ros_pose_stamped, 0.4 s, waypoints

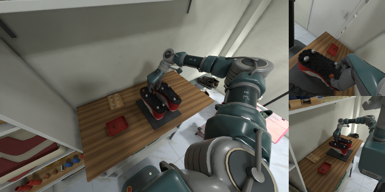R 479 -324 223, -1 1 -100, 3 100 1, 21, tips 15 22 124, 15 72 125, 7 44 74, -10 40 65, -22 39 59. Base. Head -30 49. Camera 122 -45 680, 57 -33 -76, -50 -87 0
pose: {position: {x: 0.4793, y: -0.3245, z: 0.2228}, orientation: {x: -0.016, y: -1.000, z: -0.005, w: 0.008}}
gripper: {position: 0.0211}
thumb: {thumb_x: 0.0149, thumb_y: 0.0216, thumb_z: 0.1239}
index: {index_x: 0.0154, index_y: 0.0718, index_z: 0.1253}
middle: {middle_x: 0.0066, middle_y: 0.0436, middle_z: 0.0739}
ring: {ring_x: -0.0103, ring_y: 0.0402, ring_z: 0.0653}
little: {little_x: -0.0218, little_y: 0.0393, little_z: 0.0588}
base: {forward: 0.0000, left: 0.0000, turn_left: 0.000}
head: {pan: -0.525, tilt: 0.855}

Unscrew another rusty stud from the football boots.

pose: {position: {x: 0.4838, y: -0.3264, z: 0.2181}, orientation: {x: 0.004, y: -1.000, z: -0.003, w: 0.005}}
thumb: {thumb_x: 0.0151, thumb_y: 0.0217, thumb_z: 0.1239}
index: {index_x: 0.0158, index_y: 0.0714, index_z: 0.1253}
middle: {middle_x: 0.0066, middle_y: 0.0436, middle_z: 0.0737}
ring: {ring_x: -0.0103, ring_y: 0.0402, ring_z: 0.0658}
little: {little_x: -0.0207, little_y: 0.0389, little_z: 0.0594}
base: {forward: -0.0002, left: 0.0000, turn_left: 0.000}
